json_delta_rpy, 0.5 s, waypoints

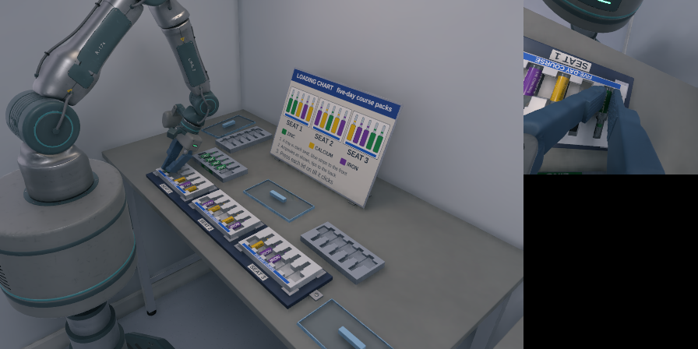R 376 59 40, -46 27 -84, 15 96 23, 10. Base. Camera -257 -972 718, 61 60 -52, 69 -72 -1

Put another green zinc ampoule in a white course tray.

{"arm": {"position": {"x": 0.0, "y": 0.5, "z": 1.0}, "grip": 0.27}, "base": {"forward": 0.1, "left": 0.2, "turn_left": 0.0}}
